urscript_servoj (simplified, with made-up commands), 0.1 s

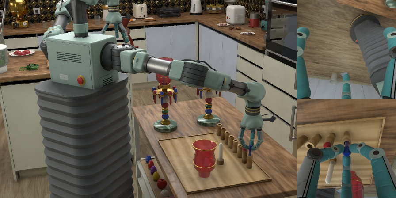R joints 90 102 -115 72 -104 78 -65, 200 -742 111, 0 0 -100, -98 -19 0, 14, tips 0 -14 146, 13 7 146, -14 8 146. L joints 117 33 -86 103 -109 127 -61, 432 135 448, 0 0 -100, 0 -100 0, 142, tips 0 82 147, 71 -41 147, -71 -41 147. Torso joints 494. Base. Camera -1266 -1237 883, 77 53 -34, 55 -83 -4
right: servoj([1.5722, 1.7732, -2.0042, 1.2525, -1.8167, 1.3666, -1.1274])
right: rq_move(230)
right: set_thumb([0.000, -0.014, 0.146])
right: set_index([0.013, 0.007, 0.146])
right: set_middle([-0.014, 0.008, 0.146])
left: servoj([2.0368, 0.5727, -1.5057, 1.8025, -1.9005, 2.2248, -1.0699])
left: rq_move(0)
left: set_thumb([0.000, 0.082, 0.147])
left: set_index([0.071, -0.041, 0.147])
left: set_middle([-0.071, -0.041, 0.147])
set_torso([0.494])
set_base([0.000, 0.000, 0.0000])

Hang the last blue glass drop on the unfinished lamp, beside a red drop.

right: servoj([1.5429, 1.8039, -1.8130, 1.2975, -1.9505, 1.5590, -1.1674])
right: rq_move(255)
right: set_thumb([0.000, -0.008, 0.144])
right: set_index([0.005, 0.003, 0.142])
right: set_middle([-0.006, 0.003, 0.142])
left: servoj([2.0378, 0.5722, -1.5059, 1.8006, -1.9006, 2.2252, -1.0715])
